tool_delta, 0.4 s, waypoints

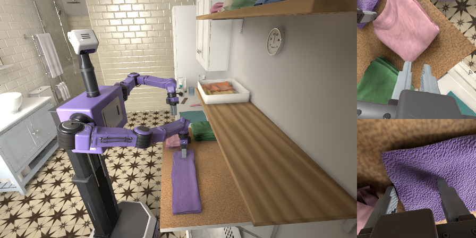R 10 769 963, 0 100 -8, 1 -8 -100, 66. L -53 595 1199, 6 97 -24, -55 23 81, 18. Base. Camera 1647, -2 47 88, 100 3 0

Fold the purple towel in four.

R500500501500500500495 L500500500 B500500500
